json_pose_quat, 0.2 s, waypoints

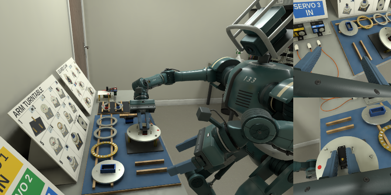R 525 5 92, 1 78 -63, 100 -2 0, 19. L 490 309 170, 66 -39 -64, -51 -86 -1, 91. Base. Camera 650 693 495, -17 -92 -36, -98 17 3
{"right": {"position": [0.525, 0.005, 0.092], "rotation": [0.303, -0.645, -0.632, -0.305], "gripper": 0.019}, "left": {"position": [0.490, 0.309, 0.170], "rotation": [0.108, 0.874, -0.241, 0.408], "gripper": 0.091}, "base": [0.000, 0.000, 0.000]}

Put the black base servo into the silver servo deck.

{"right": {"position": [0.525, 0.005, 0.083], "gripper": 0.000}}
